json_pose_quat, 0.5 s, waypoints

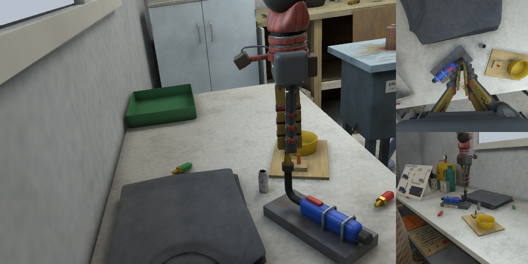R 681 -64 945, 0 0 -100, -52 -86 0, 7. Camera 1091 444 1264, -37 -84 -40, -89 45 -12
{"arm": {"position": [0.681, -0.064, 0.945], "rotation": [0.000, 0.963, -0.268, 0.000], "gripper": 0.007}}

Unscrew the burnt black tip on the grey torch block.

{"arm": {"position": [0.681, -0.063, 0.946], "rotation": [0.000, 0.963, -0.269, 0.001], "gripper": 0.022}}
